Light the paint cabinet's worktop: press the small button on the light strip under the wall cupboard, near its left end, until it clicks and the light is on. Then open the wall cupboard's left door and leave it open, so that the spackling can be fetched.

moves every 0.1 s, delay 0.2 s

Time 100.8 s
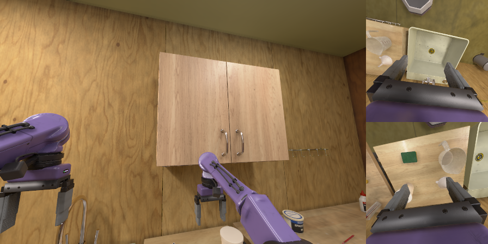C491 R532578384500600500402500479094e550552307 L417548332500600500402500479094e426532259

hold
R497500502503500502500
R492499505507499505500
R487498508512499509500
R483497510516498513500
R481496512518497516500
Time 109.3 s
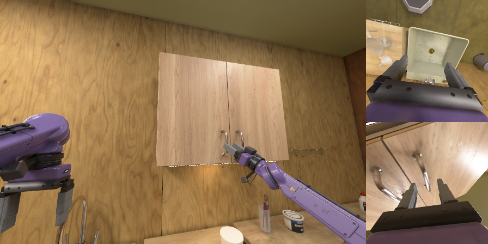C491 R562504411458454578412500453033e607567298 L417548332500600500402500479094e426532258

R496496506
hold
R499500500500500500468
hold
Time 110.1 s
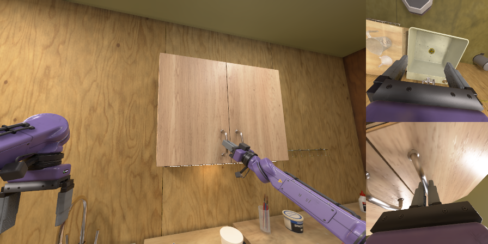C491 R560502415459454578412500453011e604565300 L417548332500600500402500479094e426532259

R500501499500501500500 L493507498
R500501494500502500500 L485514494
R501501484500503500500 L474523488
R501501474500504500500 L467529483
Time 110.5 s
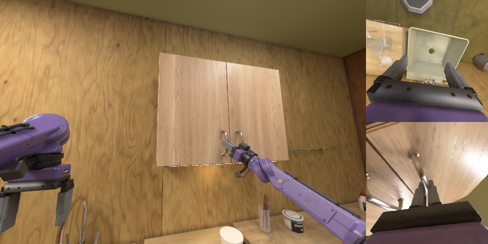C491 R560502415459454579411500453011e604565299 L416549332500600500402500479094e425532257

R500501462500505500500 L462534480
R499501450501505500500 L460536478
R496501439501507500500e530524479 L460536478
R492501432501507500500e528522477 L460535479
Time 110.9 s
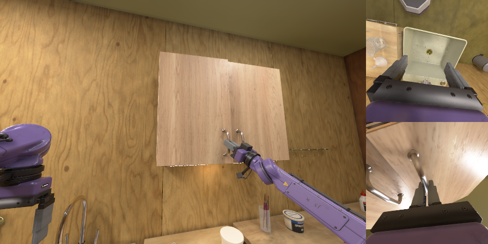C491 R560501407464454581409499459011e611570295 L406558327500600500402500479094e417530246

R487501430501508500500 L463533482
R483500432501508500500 L467530485
R478500434501508500500 L474524488e480507485
R474500435501508500500 L481518491
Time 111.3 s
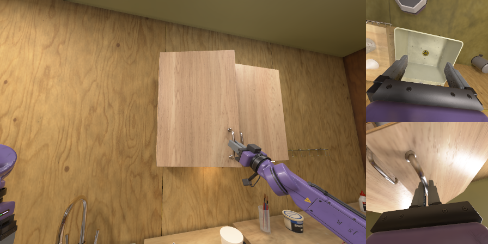C491 R558501386472454584405499468012e620575288 L393569321500600500402500479094e408531240

R469500436501508500500 L488511494
R465500437501508500500
R460500440501507500500
R457500443501507500500
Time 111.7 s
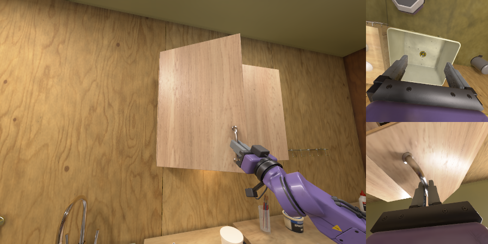C491 R550501365481453586402500478012e622574284 L387575318500600500402500479094e404533237

R453500446501507500500e476466513
R449500449501507500500
R445499452501507500500
R441499455501507500500
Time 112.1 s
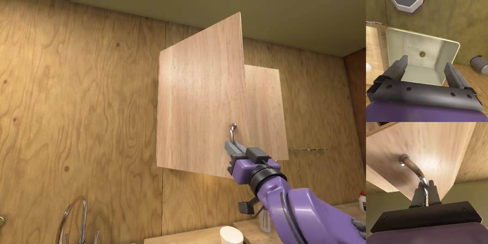C491 R537502346489452587401500488012e616564286 L387575318500600500402500479094e404532237

R438499459501507500500
R435499463501506500500 L499500501
R433499468501506500500e433447491
R431499472501506500500e428452487
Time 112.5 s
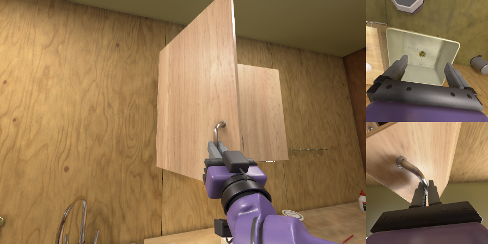C491 R522502333496452587400500495012e604551288 L387575318500600500402500479094e404533237

R430499477501507500500e424459484
R429499481501506500500
R433499487501506500500
R439499492501505500500
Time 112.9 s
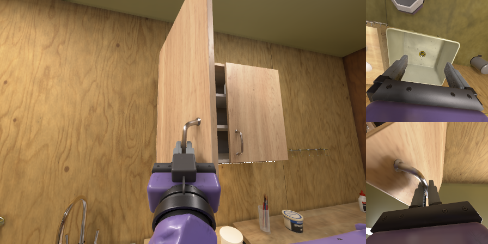C491 R498501323504451587400500504012e576531283 L387575318500600500402500479094e404533237

R451499496501504500500
R463499499
R475500501501501500500
R485500502501501500516e482502501
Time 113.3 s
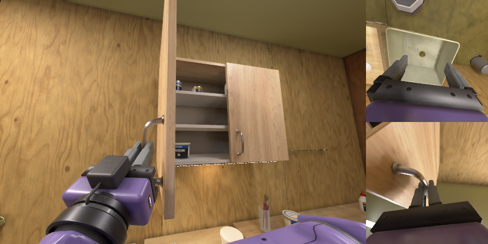C491 R480501319509451587401500511012e557527278 L387575318500600500402500479094e405533237

R492500503 L501500501
hold
hold
R500500497
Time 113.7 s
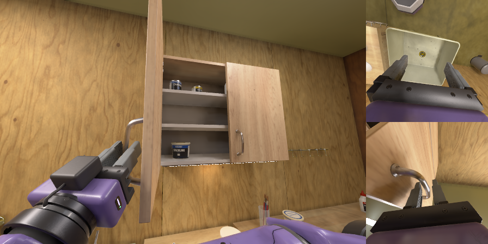C491 R474501319511450586401500512028e552528277 L387575318500600500402500479094e404532237

R499501489
R498504480
R494510468500498500500
R489517460500497499500
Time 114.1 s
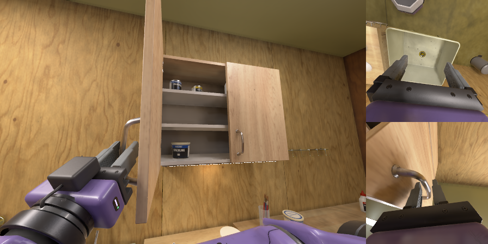C491 R474502317510450586401500512028e552527276 L387575318500600500402500479094e404532236

R479524461500494500500
R469529470500490500519
R460531483500487500500e474508507
R455531494500485500534e472513518
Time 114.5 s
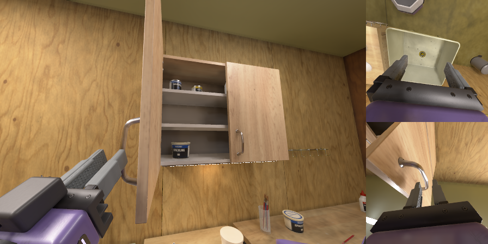C491 R470507306507450586400500508028e548525270 L387575318500600500402500479094e404532237

R457527501500486500500
R465521503500488500500
R478513502500492500500
R489506501
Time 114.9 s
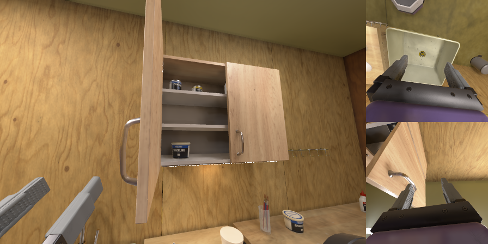C491 R456517304494450586400500492071e540530275 L387575318500600500402500479094e404532236

hold
hold
hold
hold
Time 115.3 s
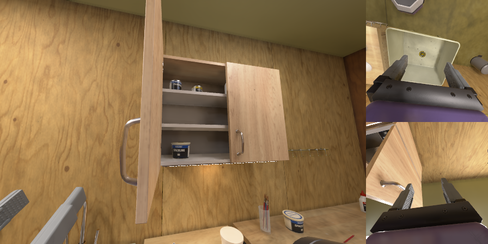C491 R452519304489450586401500487071e538531277 L387575318500600500402500479094e404532237

hold
hold
hold
hold
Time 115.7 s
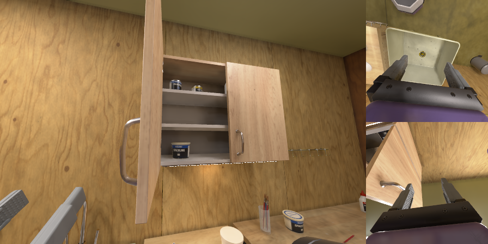C491 R452519304489450586401500487071e538531277 L387575318500600500402500479094e404532237

hold
hold
hold
hold
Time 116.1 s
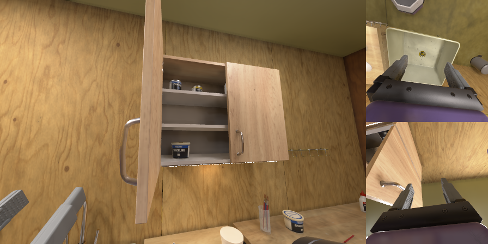C491 R452519304489450586401500487071e538531277 L387575318500600500402500479094e404533237

done
